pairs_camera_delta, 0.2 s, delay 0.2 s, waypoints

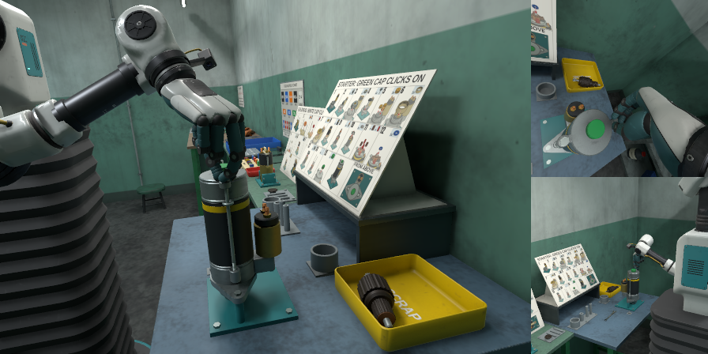R -62 -8 481, 8 96 26, 83 8 -56, 1, tips 14 38 124, 24 54 125, 7 53 125, -10 42 56, -22 42 51. Base. Camera 361, -7 -96 -25

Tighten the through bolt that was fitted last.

position x=+0 y=+1 z=+2 rotation rx=+3.3 ry=+46.8 rz=+12.5 grip=-1 thumb thumb_x=+1 thumb_y=+10 thumb_z=-4 index index_x=-1 index_y=-5 index_z=-1 middle middle_x=+0 middle_y=-7 middle_z=-3 ring ring_x=+0 ring_y=+0 ring_z=+0 little little_x=+0 little_y=+0 little_z=+0 | base forward=+0 left=+0 turn_left=+0.0
